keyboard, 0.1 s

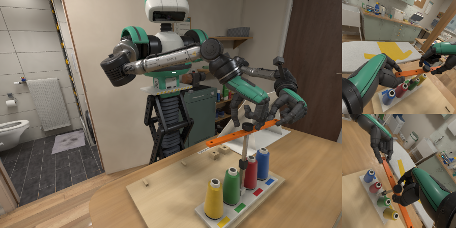R 203 195 408, -1 100 1, 90 2 -43, 22, tips 15 21 124, 15 73 125, 6 43 74, -10 41 65, -21 40 59. L 311 211 457, -75 58 -32, -39 0 92, 4, tips 17 -34 125, 16 -61 126, 7 -45 63, -10 -43 56, -22 -42 51. Base. Camera 464, -2 36 93, 100 5 0

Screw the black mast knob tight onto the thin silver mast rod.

R> s1 q10 L> x4
